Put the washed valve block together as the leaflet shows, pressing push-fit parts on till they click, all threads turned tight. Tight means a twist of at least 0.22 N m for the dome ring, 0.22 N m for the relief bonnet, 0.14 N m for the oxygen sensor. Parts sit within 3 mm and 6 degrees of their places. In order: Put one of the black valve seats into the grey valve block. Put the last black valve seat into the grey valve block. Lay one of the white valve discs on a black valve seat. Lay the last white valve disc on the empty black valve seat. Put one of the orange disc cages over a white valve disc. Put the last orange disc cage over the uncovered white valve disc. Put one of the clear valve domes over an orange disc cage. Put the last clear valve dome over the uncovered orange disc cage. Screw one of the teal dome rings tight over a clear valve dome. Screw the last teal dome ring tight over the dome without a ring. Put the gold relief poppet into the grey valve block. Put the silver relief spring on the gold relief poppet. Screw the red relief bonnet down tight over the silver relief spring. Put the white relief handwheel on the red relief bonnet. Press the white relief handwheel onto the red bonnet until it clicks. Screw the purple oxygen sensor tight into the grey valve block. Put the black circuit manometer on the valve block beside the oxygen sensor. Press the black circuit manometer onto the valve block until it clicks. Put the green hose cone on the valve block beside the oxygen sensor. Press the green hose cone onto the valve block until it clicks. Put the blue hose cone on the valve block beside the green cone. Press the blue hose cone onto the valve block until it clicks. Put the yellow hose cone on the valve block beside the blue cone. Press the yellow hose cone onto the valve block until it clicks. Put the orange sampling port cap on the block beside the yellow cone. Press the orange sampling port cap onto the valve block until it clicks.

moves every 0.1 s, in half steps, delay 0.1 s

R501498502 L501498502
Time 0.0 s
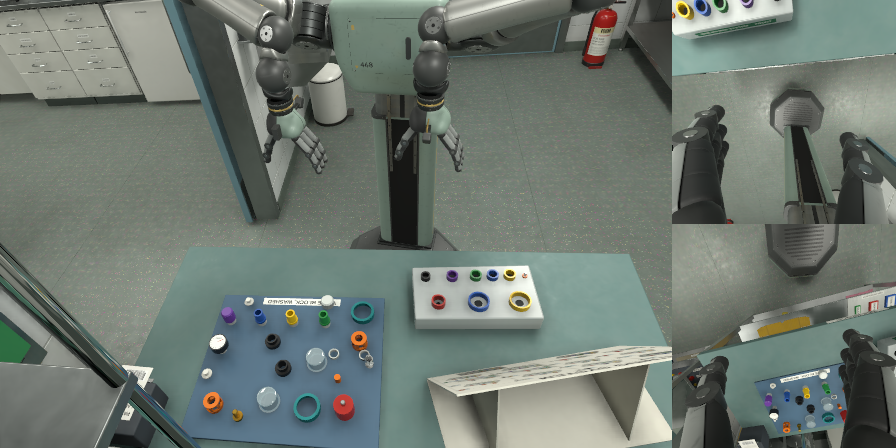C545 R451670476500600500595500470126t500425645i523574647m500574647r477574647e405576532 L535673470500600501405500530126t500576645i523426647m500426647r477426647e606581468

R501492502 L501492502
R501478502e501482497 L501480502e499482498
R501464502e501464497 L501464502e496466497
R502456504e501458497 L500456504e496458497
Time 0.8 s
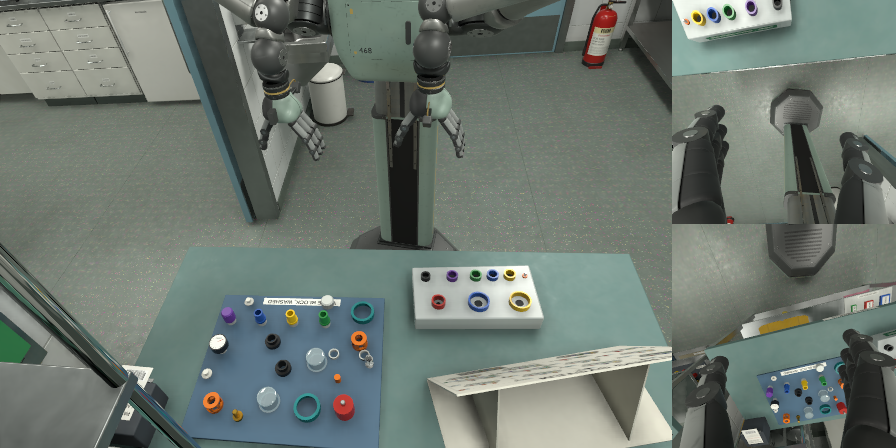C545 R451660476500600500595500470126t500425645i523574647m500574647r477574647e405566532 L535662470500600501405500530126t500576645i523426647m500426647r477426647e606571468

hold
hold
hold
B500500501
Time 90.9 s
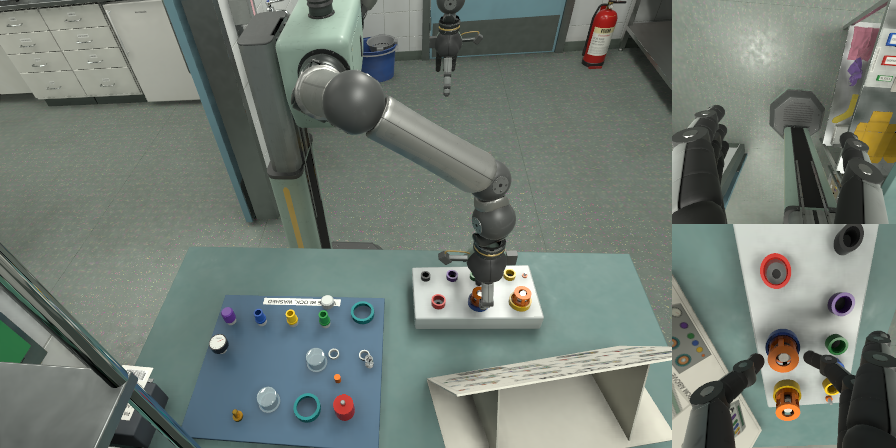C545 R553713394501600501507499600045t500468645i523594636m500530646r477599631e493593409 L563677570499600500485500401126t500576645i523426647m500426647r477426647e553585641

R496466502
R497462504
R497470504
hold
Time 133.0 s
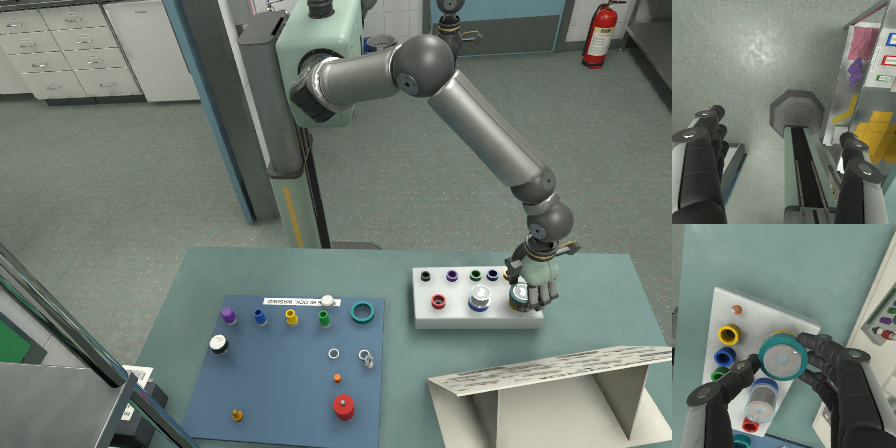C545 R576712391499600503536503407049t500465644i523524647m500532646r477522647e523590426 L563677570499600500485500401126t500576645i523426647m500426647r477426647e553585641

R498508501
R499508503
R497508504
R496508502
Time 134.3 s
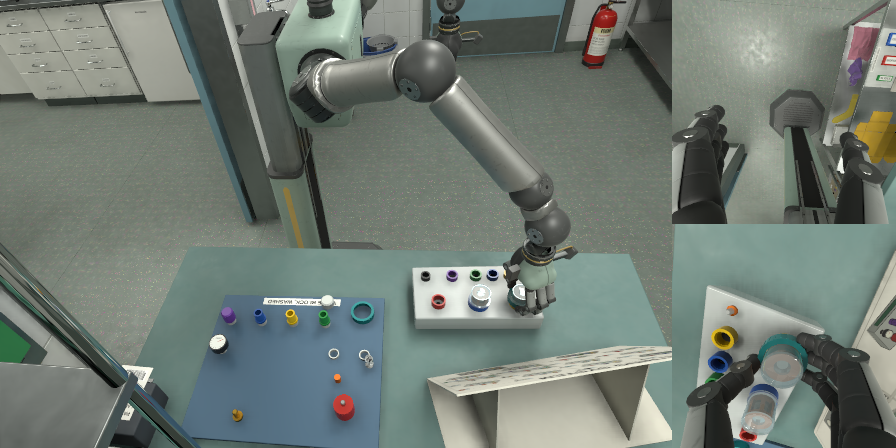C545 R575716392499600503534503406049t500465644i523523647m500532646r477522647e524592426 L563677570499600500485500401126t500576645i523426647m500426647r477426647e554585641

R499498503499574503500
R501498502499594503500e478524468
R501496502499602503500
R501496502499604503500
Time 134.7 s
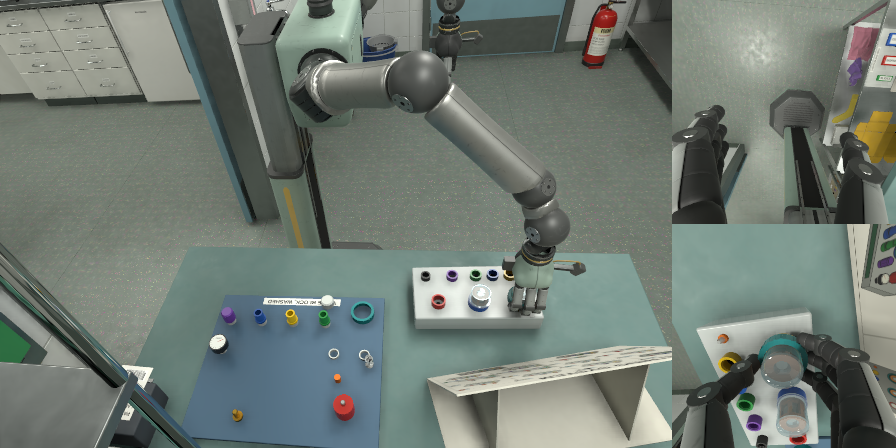C545 R575716392499600503476503403049t500465644i523523647m500532646r477522647e520594421 L563677571499600500485500401126t500576645i523426647m500426647r477426647e554585641

R503496501498604505500e488528479
R503496501498606505500
R503496501497606504500
R504496500497606504500
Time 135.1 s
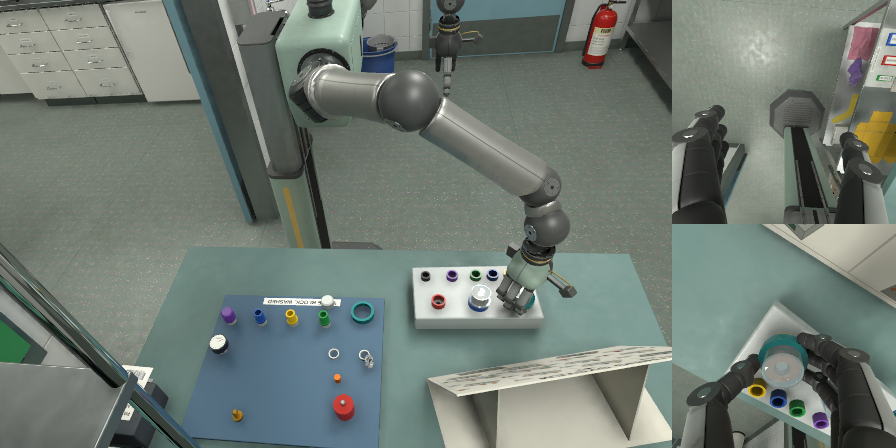C545 R575716392499600503415501447049t500465644i523523647m500532646r477523647e516599416 L563677571499600500485500401126t500576645i523426647m500426647r477426647e554585641

R504496498499604503500
R504496498499604503500
R504494498498604505500t500520495m500488497r500485495
R504494498498606505500
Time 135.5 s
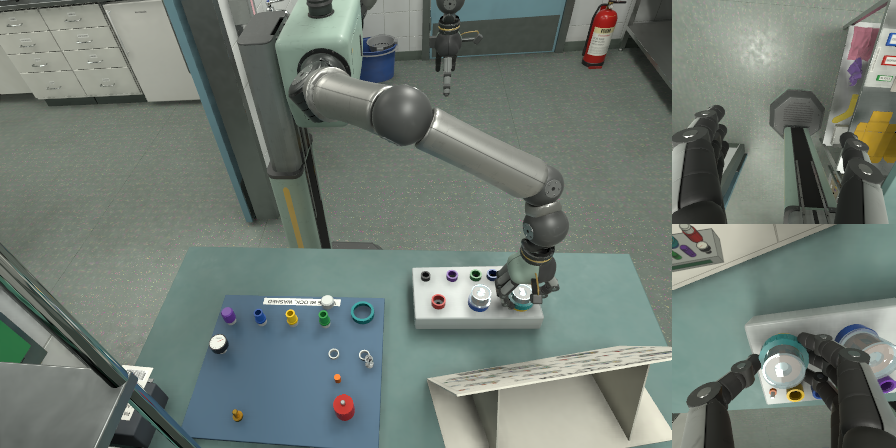C545 R575716392500600503401499512049t500466644i523524647m500533646r477523647e513604413 L563677571499600500485500401126t500576645i523426647m500426647r477426647e554585641

R504496498500606504500
R502494499500606504500
R502494499500604504500e508504503
R502494499500604504500e513494509
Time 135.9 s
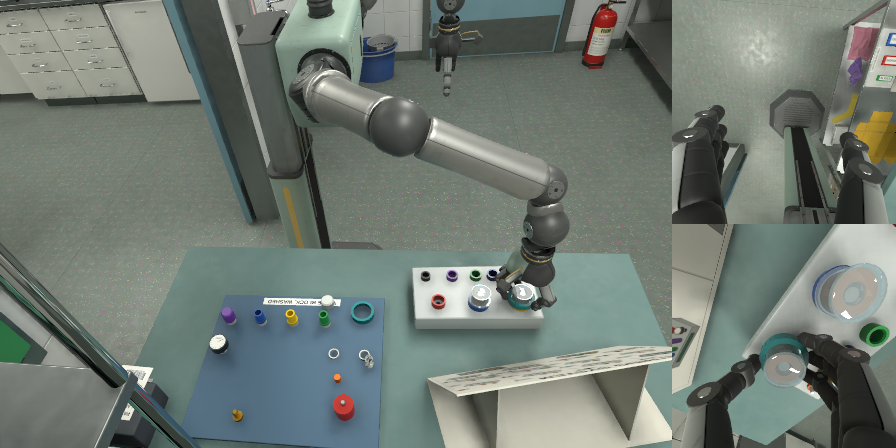C545 R575716392499600503446497584049t500466644i523525648m500533646r477523647e511608410 L563677570499600500485500401126t500576645i523426647m500426647r477426647e554585641

R502494499500606504500
R502494499500606504500i500485495e511504504
R502496499500606504500e510496506
R500494500500606504500e510496506
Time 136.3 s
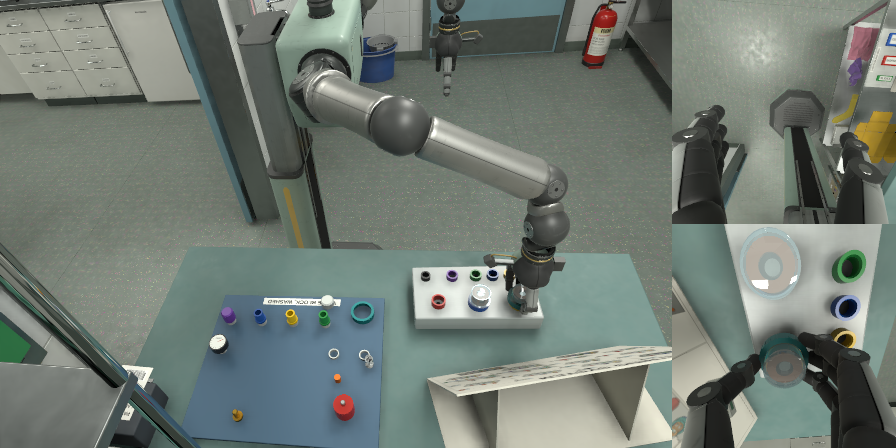C545 R575716392499600503521498598049t500466644i523525648m500533646r477523647e511608411 L563677570499600500485500401126t500576645i523426647m500426647r477426647e553585641

R500494500502604504500e508504503
R500496500502604504500e506500504
R500494500499606503500
R500494500499604503500e505502502
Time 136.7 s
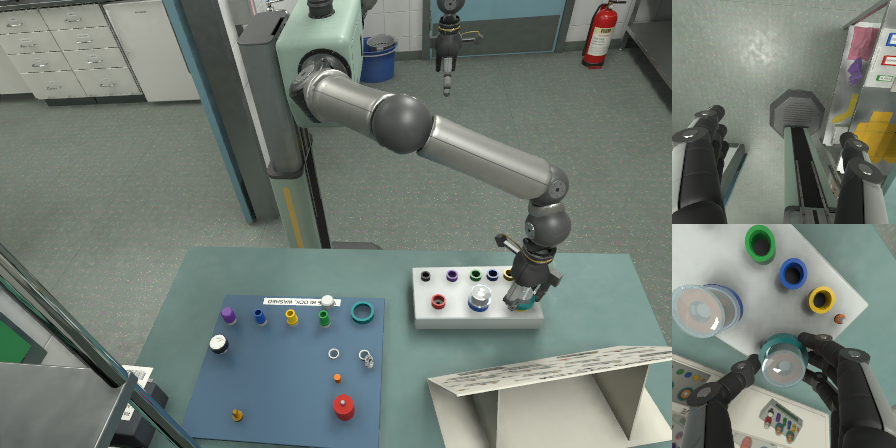C545 R575717392498600503584500555049t500466644i523524648m500533646r477522647e512607411 L563677570499600500485500401126t500576645i523426647m500426647r477426647e553585641

R500494500501604502500e506498504
R501494502499606503500
R501494502499606503500e503502501
R501494502499604503500
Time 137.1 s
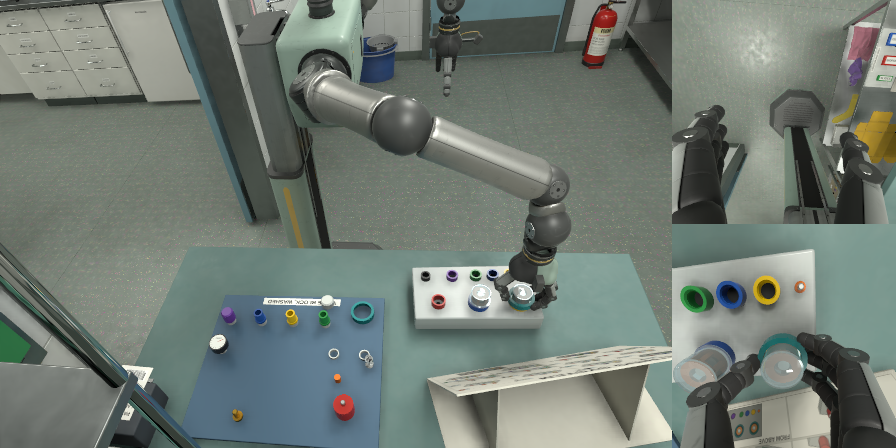C545 R575717392498600503598502480049t500465644i523523647m500532645r477521647e512608411 L563677570499600500485500401126t500576645i523426647m500426647r477426647e553585641

R501494502499604503500
R501494502499600503500
R501494502500582500500t500522495i500488496m500490498r500488496
R502494504500560500500
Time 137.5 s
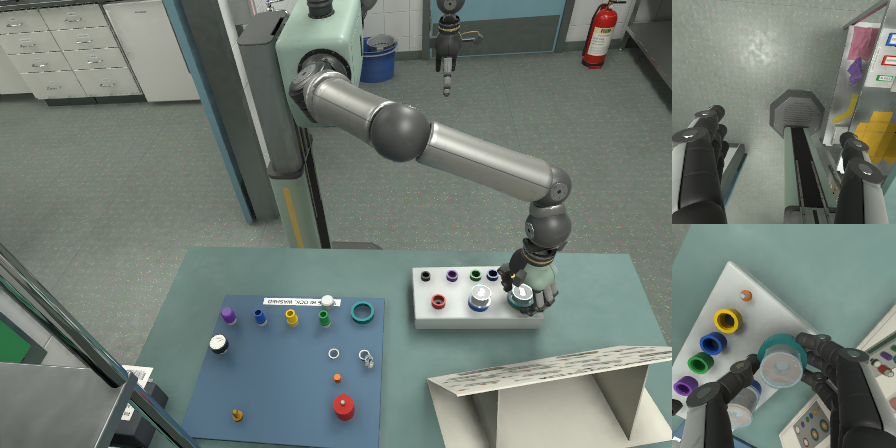C545 R575717391498600503558504418049t500464645i523523647m500531645r477521647e511610410 L563677570499600500485500401126t500576645i523426647m500426647r477426647e553585641

R502494504500532500500
R504494503500512500500
hold
hold
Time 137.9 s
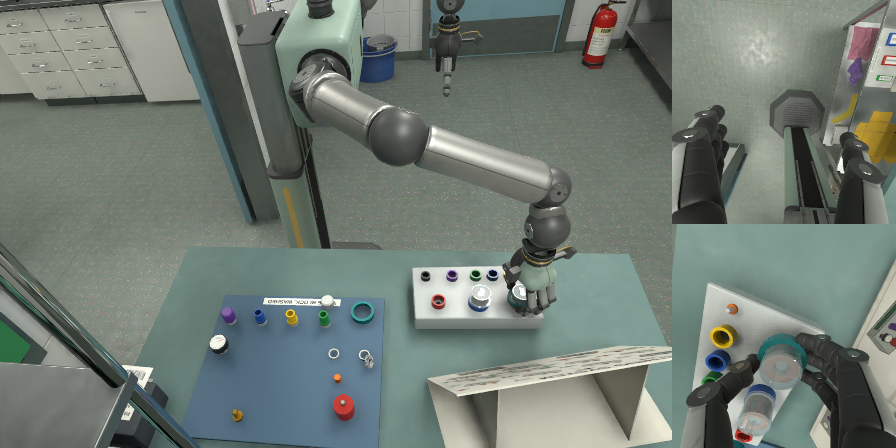C545 R575717391498600504539504408049t500464645i523522647m500531645r477521647e510612409 L563677570499600500485500401126t500576645i523426647m500426647r477426647e553585641

R499498503500500500500
hold
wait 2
R499498503500500500500
hold
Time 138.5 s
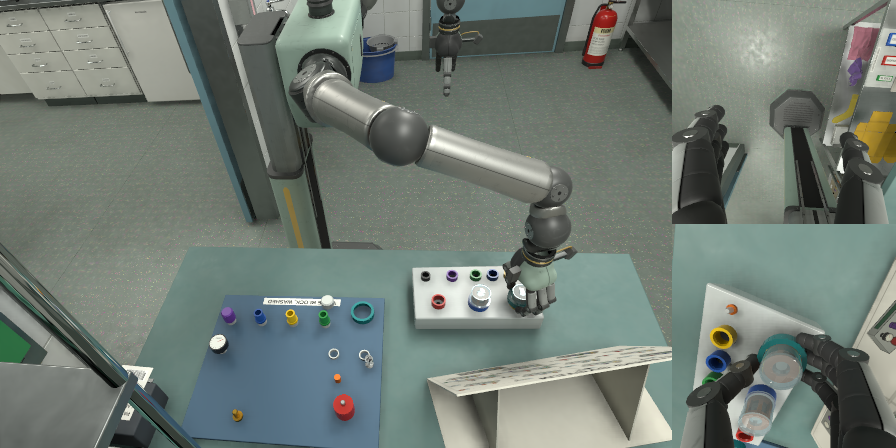C545 R575717391498600504538504408049t500464645i523522647m500531645r477521647e511612409 L563677570499600500485500401126t500576645i523426647m500426647r477426647e553585641

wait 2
Rt500522495i500489497m500491499r500489497
Rt500511499i500495499m500496500r500495499
Rt500499500i500500501m500500501r500500501
Ri500501500m500501500r500501500
hold
Rt500500499i500501499m500501499r500501499
Rt500499500i500502500m500502500
Rt500495500i500506500m500505500r500506500
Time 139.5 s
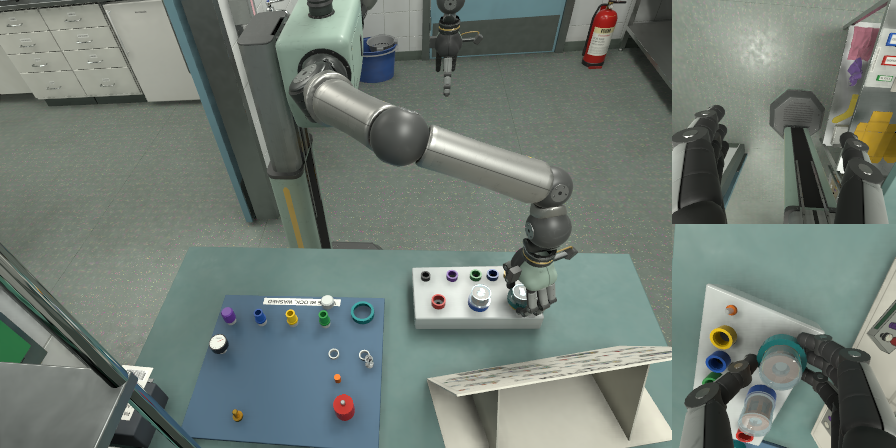C545 R575717391498600504538504408054t500462645i523524647m500533645r477523647e511612409 L563677570499600500485500401126t500576645i523426647m500426647r477426647e554585641

Rt500492500i500512500m500507501r500513500
Rt500494500i500513500r500515500
Rt500498500m500503501
Rt500501500m500500501r500505499
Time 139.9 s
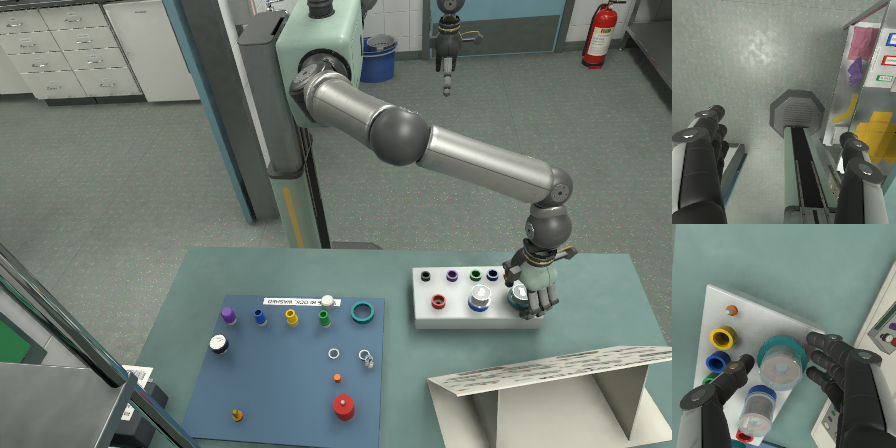C545 R575717391498600504538504408066t500456645i523536647m500539646r477536647e511612409 L563677570499600500485500401126t500576645i523426647m500426647r477426647e553585641

R496496502t500502500m500499500r500501500
R499496503499492498500t500503500
R502494504498480496500t500503500
R502492504499462498500t500503500
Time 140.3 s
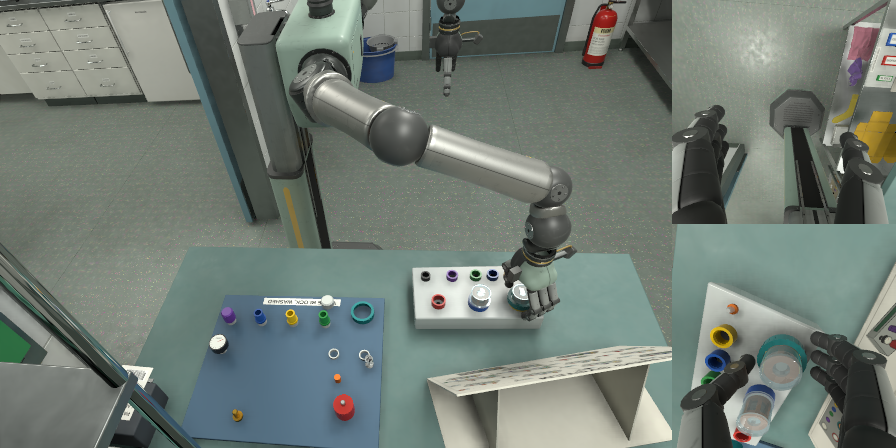C545 R575717392499600503542504409063t500457645i523538647m500539646r477538647e510612409 L563677570499600500485500401126t500576645i523426647m500426647r477426647e553585641

R499494503501446497500
R499498503501426497500
R498498501500408496500
R499496503500396496500
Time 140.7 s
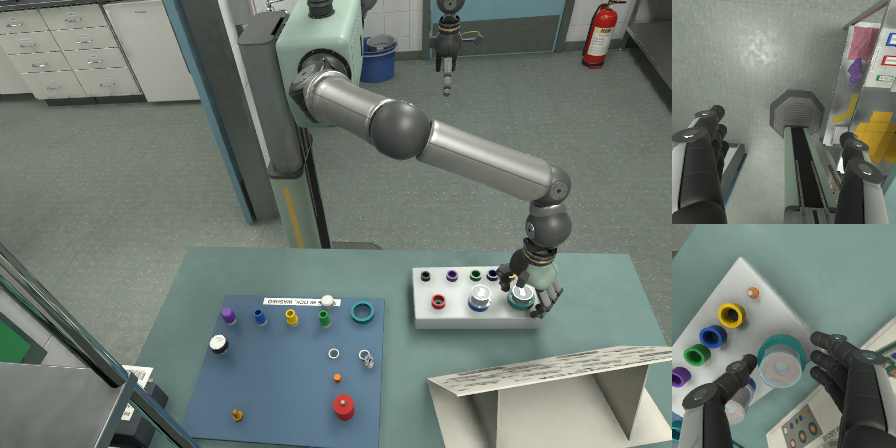C545 R576716392499600503578503438061t500459645i523538647m500538646r477538647e511609410 L563677570499600500485500401126t500576645i523426647m500426647r477426647e553585641

R497498504500392496500
R497498504500392496500
R496498502500392496500
R496498502500394496500
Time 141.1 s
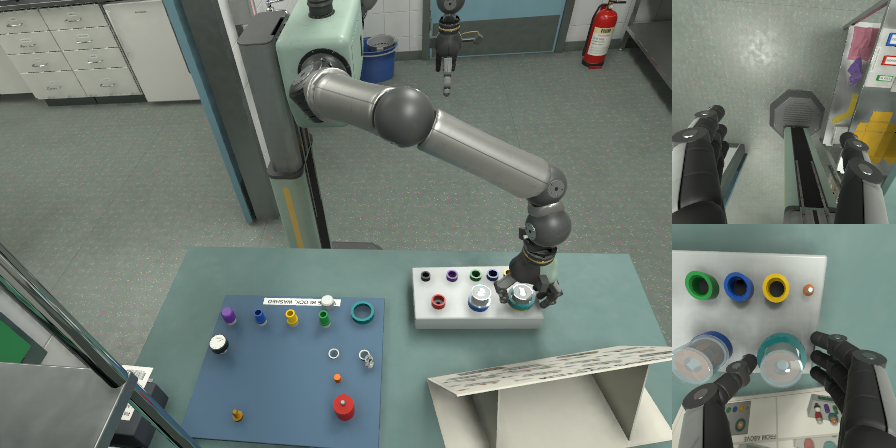C545 R575716392499600503599501513061t500460645i523538647m500538646r477538647e513605413 L563677570499600500485500401126t500576645i523426647m500426647r477426647e553585641

R496498502500394496500
R497498504502392495500
R497498504501394497500
R498498501500394496500
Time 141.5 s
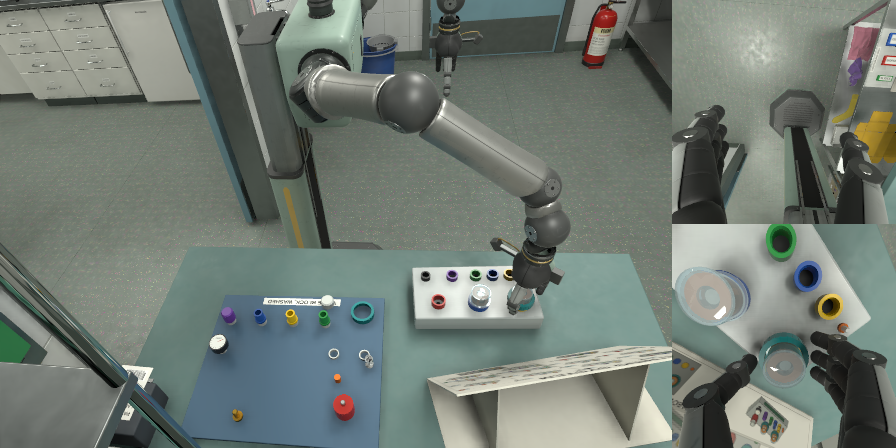C545 R575716392499600503567498574061t500460645i523538647m500538646r477538647e515600416 L563677570499600500485500401126t500576645i523426647m500426647r477426647e553585641

R498498501500394496500
R496496502500392496500e517490516
R497496504502392495500e508498507
R499498503502394495500e505502502
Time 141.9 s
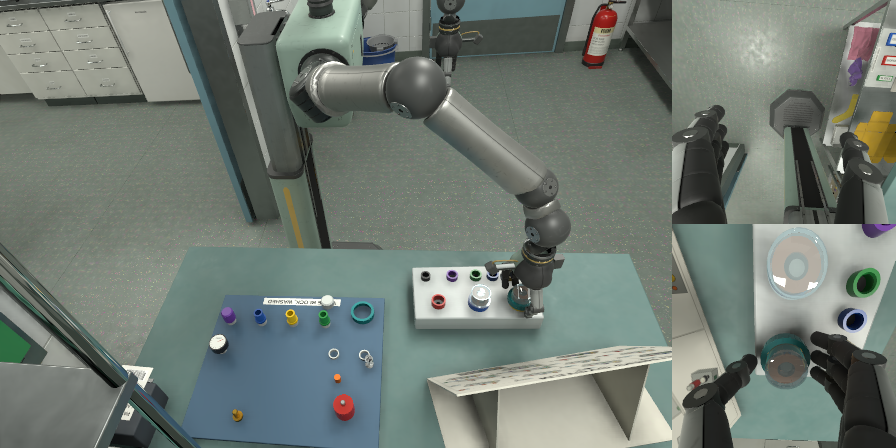C545 R575716392499600503482497598061t500460645i523538647m500538646r477538647e519596420 L563677570499600500485500401126t500576645i523426647m500426647r477426647e553585641

R498498501500392496500e504504500
R498498501500394496500e505504502
R496498502500394496500e505504502
R499496503500392496500e505504502
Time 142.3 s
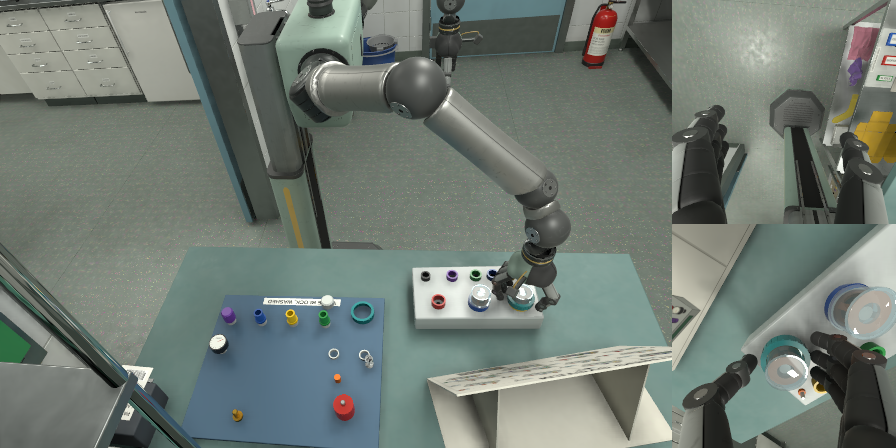C545 R575716391499600503423497564061t500460645i523538647m500538646r477538647e519596420 L563677570499600500485500401126t500576645i523426647m500426647r477426647e554585641

R499496503500392496500e505504502
R497498504502392495500e505504502
R497498504502392495500e505502502
R498498501500392496500e506502504
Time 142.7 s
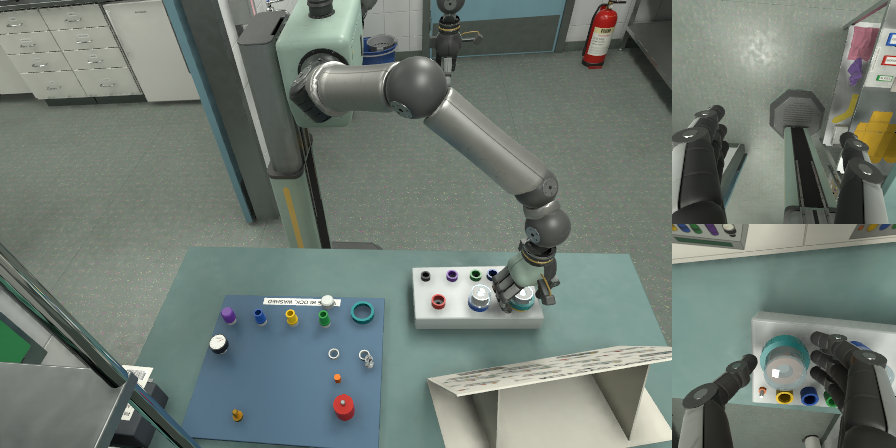C545 R575716392499600503401499489061t500460645i523538647m500538646r477538647e519596420 L563677570499600500485500401126t500576645i523426647m500426647r477426647e553585641

R498498501500392496500e506502504
R496498502500392496500e506502504
R497496504500392496500e503502501
R499496503502392495500
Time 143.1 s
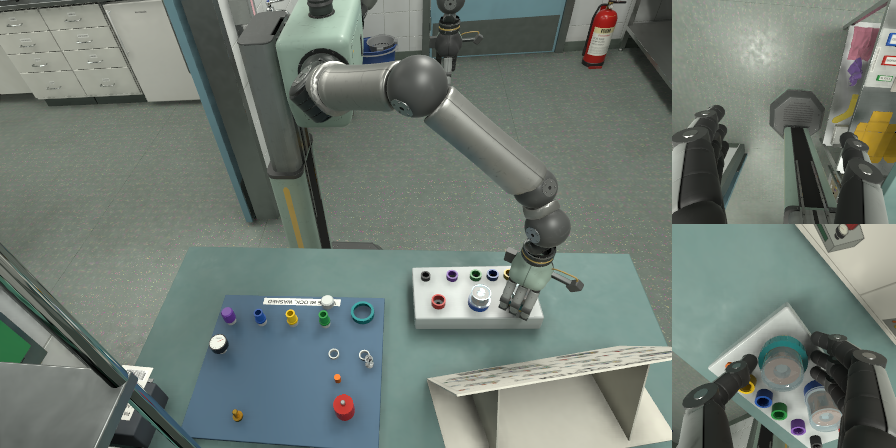C545 R575716391499600503448502415061t500460645i523538647m500539646r477538647e519595420 L563677570499600500485500401126t500576645i523426647m500426647r477426647e554585641

R498498501502392495500
R496498502500404496500
R497498504501420497500i500500499
R499496503501440497500t500504500i500496500m500496500r500496500
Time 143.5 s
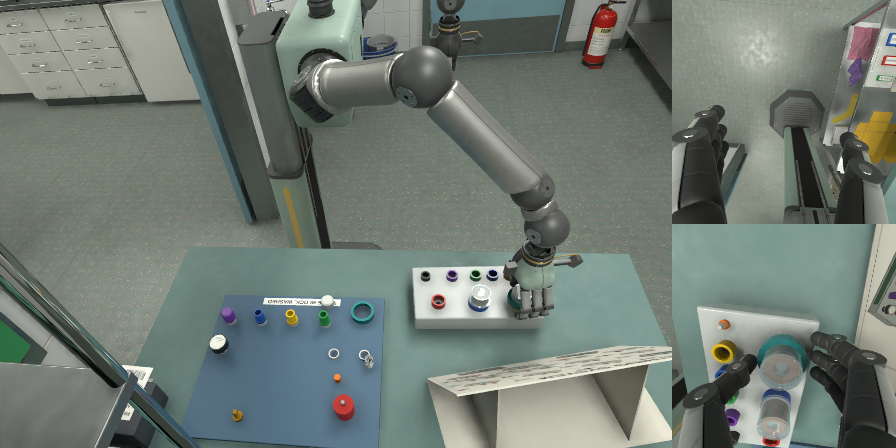C545 R575716392499600503520503402061t500460645i523538647m500538646r477538647e522593423 L563677570499600500485500401126t500576645i523426647m500426647r477426647e554585641

R498498501499460498500t500507500i500493500m500493500r500493500
R496498502499478498500t500510500i500490500m500490500r500490500
R496498502500492500500t500504500i500489500m500489500r500489500
Rt500498500i500488500m500501500r500488500
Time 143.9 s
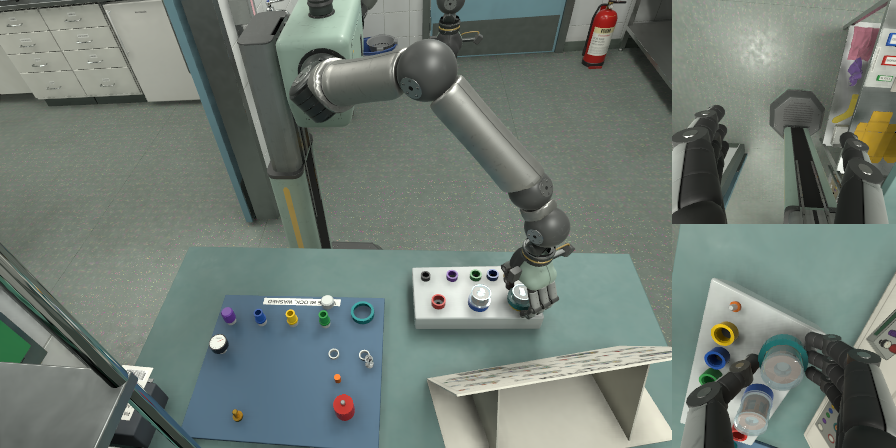C545 R575716392499600503546503411051t500464645i523531647m500533647r477531647e524592426 L563677571499600500485500401126t500576645i523426647m500426647r477426647e554585641

Rm500501500
hold
Rt500507499i500498499m500496499r500498499
Rt500516497i500495498m500492499r500495498
Rt500523495i500490497m500488498r500491497
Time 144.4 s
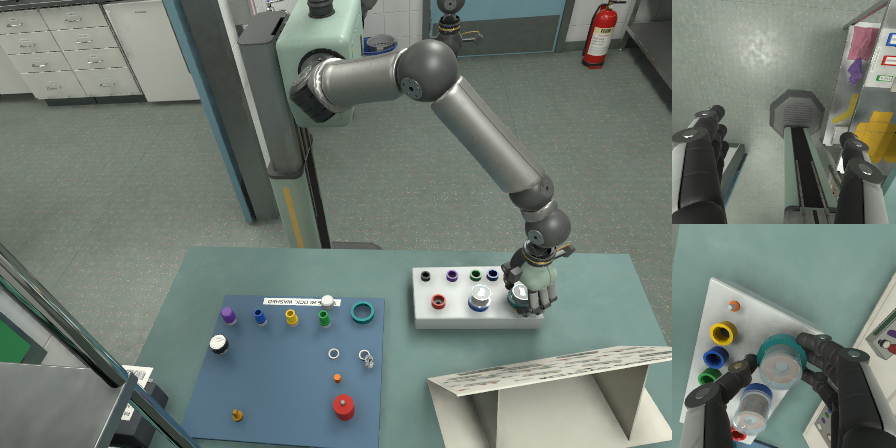C545 R575716391499600503545503411053t500462645i523523647m500533647r477523647e524592426 L563677570499600500485500401126t500576645i523426647m500426647r477426647e554585641

Rt500523494i500489496r500490496
Rt500523494i500487496m500487497r500488496
hold
Rr500489497
hold
R498496501500514500500
R498496501500536500500e491510486
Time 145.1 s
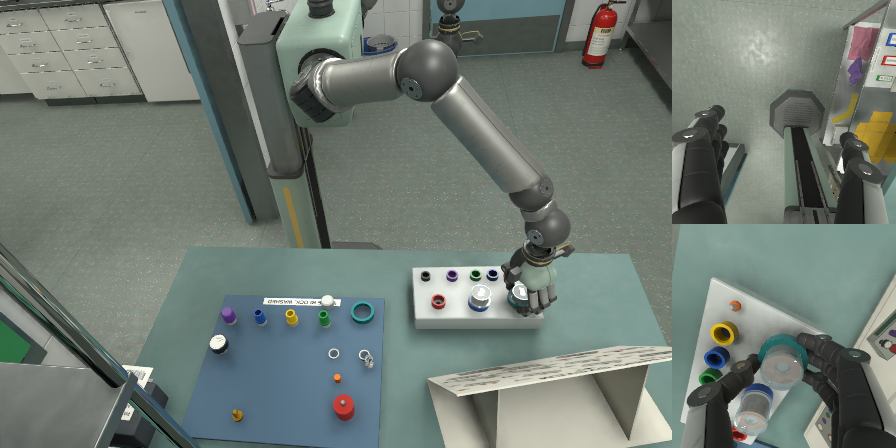C545 R575716392499600503544503410049t500465645i523523647m500532646r477522646e524592426 L563677571499600500485500401126t500576645i523426647m500426647r477426647e553585641

R499496503499562503500
R499496503497586504500
R499496503497600504500
R501496502499606503500
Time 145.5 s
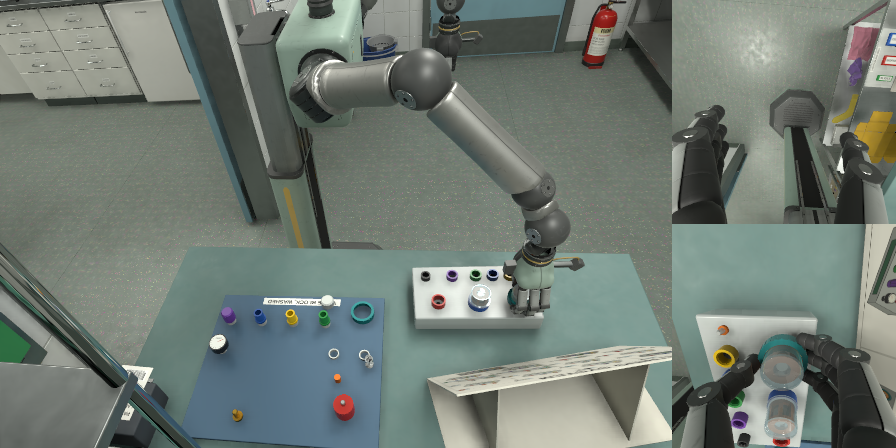C545 R575717392499600503493503400049t500465645i523523646m500532646r477522646e521594423 L563677570499600500485500401126t500576645i523426647m500426647r477426647e553585641

R501496502500606504500e484526476
R501494502498606505500
R503494501497606504500
R503494501497606504500
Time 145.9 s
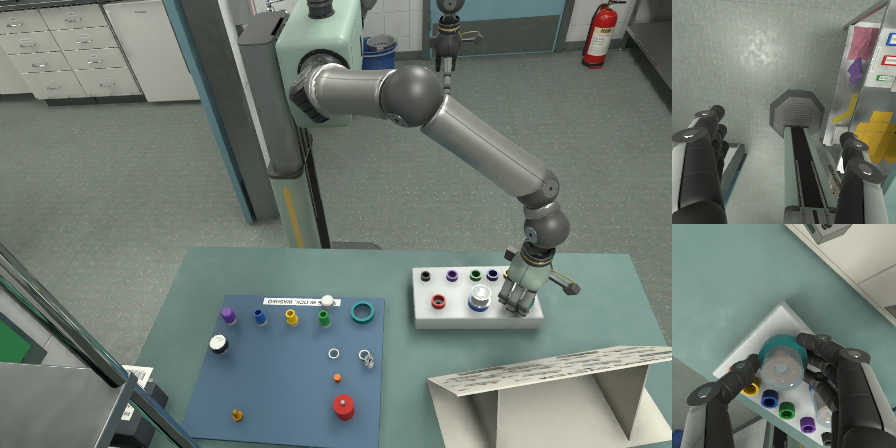C545 R575717392499600504431502428049t500465645i523523646m500532646r477523647e517598417 L563677570499600500485500401126t500576645i523426647m500426647r477426647e553585641

R503494501498604505500
R503494501498604505500
R504494500498606505500e497526488
R502494499498606505500t500521495m500485497r500487496
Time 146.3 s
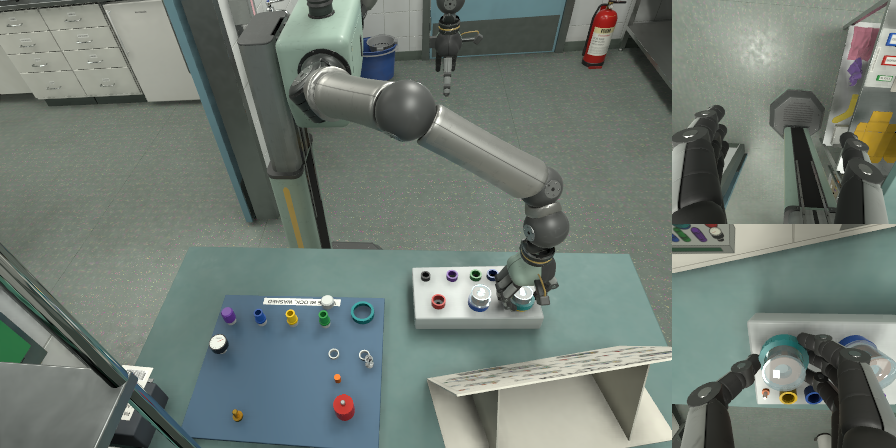C545 R575717392499600503400499509049t500466644i523523647m500533647r477524647e514602414 L563677570499600500485500401126t500576645i523426647m500426647r477426647e553585641

R502492499498604505500
R502494499498606505500
R502494499500608504500e504510500
R503492501500606504500e509500505
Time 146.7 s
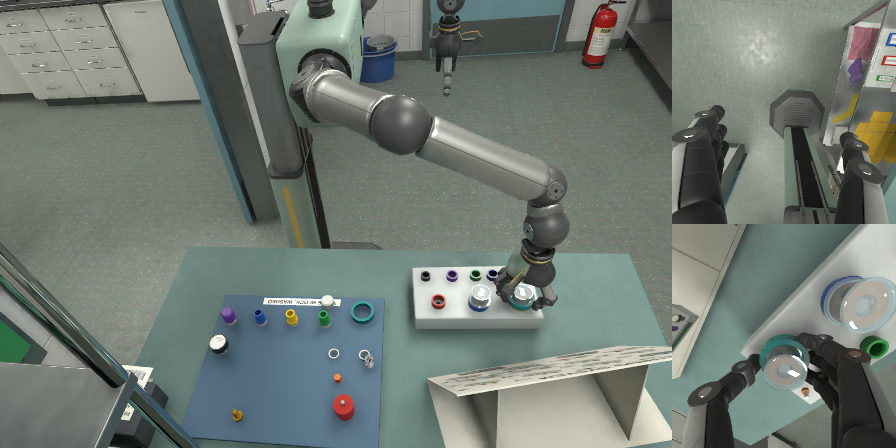C545 R575717392499600503429497570049t500467644i523524647m500534647r477524647e511607411 L563677570499600500485500401126t500576645i523426647m500426647r477426647e553585641

R503492501500606504500e512496507
R503494501500606504500e512502506
R503492501500606504500e509502505
R503492501502606504500e509500505
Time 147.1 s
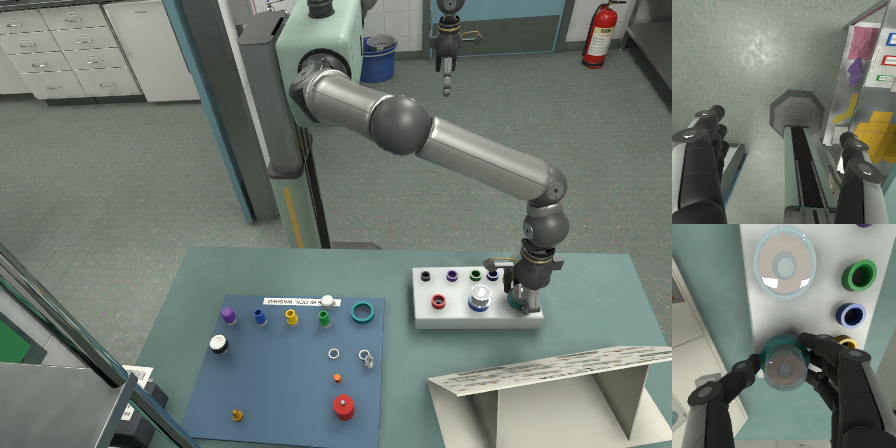C545 R575717392499600502510498599049t500467644i523524647m500534647r477524647e511607411 L563677570499600500485500401126t500576645i523426647m500426647r477426647e554585641

R503494501502606504500e509500505
R503494501501604502500e509500505
R503492501499606503500e506500504
R503492501499604503500e506500504
